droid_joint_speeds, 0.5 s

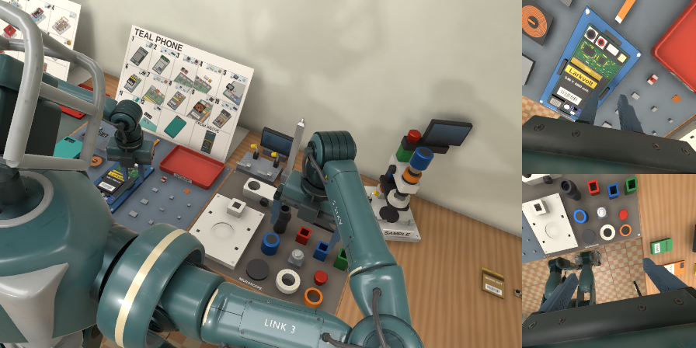R joints 5 105 17 122 -65 100 -144, 309 -368 1053, 0 0 -100, 0 -100 0, 110. L joints 90 36 -104 107 -94 77 -85, 421 124 830, -1 0 -100, 39 -92 0, 32. Torso joints 338. Base. Camera -194 -404 1675, 68 19 -71, 40 -91 14

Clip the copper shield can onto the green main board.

[0.00, 0.02, 0.02, -0.01, 0.02, 0.01, -0.01, 0.00, -0.03, -0.63, 0.08, -0.66, 0.13, 0.04, 1.30, 0.79, -0.009, 0.000, 0.000, 0.000]
